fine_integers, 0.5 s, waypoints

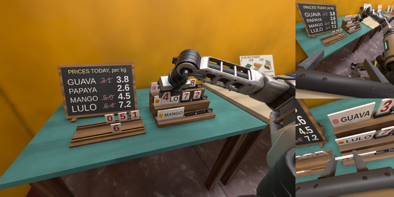R 450 -369 189, 58 -19 -79, -32 -95 -1, 43. L 313 310 355, 27 -84 -48, -94 -33 4, 110. Head -33 29. Camera 116 -50 420, 73 -48 -49, -55 -84 0
44989,-36910,18852,28432,-4731,9737,4298,31290,30955,35512,18621,-12969,10772,11000,-5800,5065

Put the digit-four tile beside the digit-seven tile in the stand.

41953,-48269,19139,28386,-4726,9759,3295,31308,30939,35502,18626,-12976,10768,11000,-5796,5065
